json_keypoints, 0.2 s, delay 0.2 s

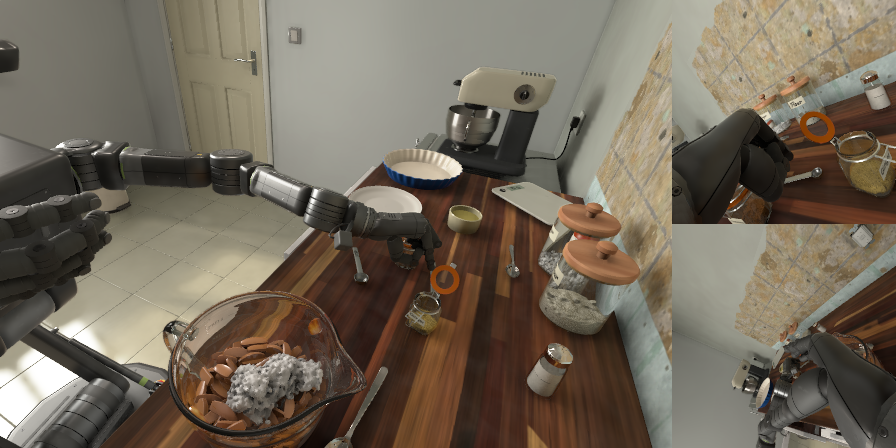R 486 -193 1252, 12 99 7, 99 -11 -12, 96, tips 15 -12 123, 21 106 124, 4 106 125, -13 107 122, -28 104 102. L 845 169 976, 61 1 -79, -77 -25 -59, 0, tips 21 -44 80, 17 -47 124, 6 -44 74, -10 -40 66, -22 -39 60. Camera 767 -375 1385, -16 83 -54, 97 22 5
{"right": {"points": [471.5, -311.4, 1243.8, 428.9, -186.0, 1259.2, 543.2, -199.0, 1244.9], "thumb": [14.9, -12.0, 123.1], "index": [21.1, 105.6, 124.2], "middle": [3.9, 106.3, 125.3], "ring": [-12.6, 106.7, 121.6], "little": [-28.1, 104.3, 102.2]}, "left": {"points": [771.6, 167.8, 1071.0, 837.2, 166.7, 970.0, 852.5, 171.7, 981.9], "thumb": [21.0, -44.0, 80.3], "index": [17.3, -46.9, 124.2], "middle": [6.1, -43.5, 74.2], "ring": [-9.7, -39.8, 66.3], "little": [-22.5, -38.9, 59.9]}}

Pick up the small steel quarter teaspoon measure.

{"right": {"points": [471.3, -311.3, 1244.1, 428.6, -186.0, 1259.3, 543.0, -198.9, 1245.2]}, "left": {"points": [782.7, 166.0, 1058.7, 848.7, 165.5, 958.0, 864.0, 170.4, 970.0], "thumb": [21.5, -44.0, 80.9], "index": [17.5, -47.6, 124.4], "middle": [6.1, -43.5, 74.5], "ring": [-9.7, -39.8, 66.2], "little": [-22.1, -38.3, 60.4]}}
